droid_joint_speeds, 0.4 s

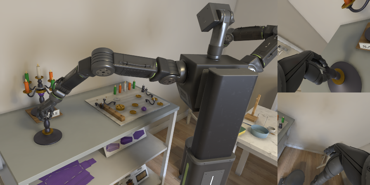R joints -10 128 16 118 99 -47 46, 482 -300 1184, 0 0 -100, 100 0 0, 81, tips 13 -10 103, 18 89 104, 3 90 105, -11 90 102, -24 88 86. L joints 38 108 -84 79 69 -43 96, 197 776 936, 0 0 -100, 16 -99 0, 18, tips 12 -24 104, 20 -55 105, 5 -53 105, -9 -35 47, -18 -35 42. Torso joints 768. Base. Camera -803 594 1543, 87 -25 -42, -24 -97 9

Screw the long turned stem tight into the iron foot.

[0.00, 0.00, 0.00, 0.00, 0.00, 0.00, 0.00, 0.00, 0.000, 0.000, 0.000, 0.000, 0.000, 0.000, 0.000, 0.000, 0.000, 0.000, 0.000, 0.000, 0.000, 0.000, 0.000, 0.05, 0.08, -0.17, 0.00, 0.12, 0.50, -0.58, 0.96, 0.003, -0.005, -0.003, 0.000, 0.002, 0.000, 0.000, 0.000, 0.000, 0.000, 0.000, 0.000, 0.000, 0.000, 0.000, -0.001, 0.000, 0.000, 0.000]
